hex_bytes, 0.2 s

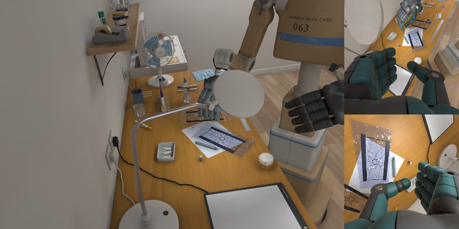R 128 683 1041, -23 91 -35, -50 -42 -75, 18, tips 0 11 165, 43 54 184, 14 54 184, -14 54 184, -43 54 184. L 374 507 710, -60 62 51, 77 26 58, 30, tips 0 30 180, 43 -27 183, 14 -27 183, -14 -27 183, -43 -27 183. Camera 882, -6 54 84, 99 11 0

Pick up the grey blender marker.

8017938FD800800800E2780080080080080080080080080080080080080080080072B8448AC800800800CD2800800800800800800800800800800800800800800800
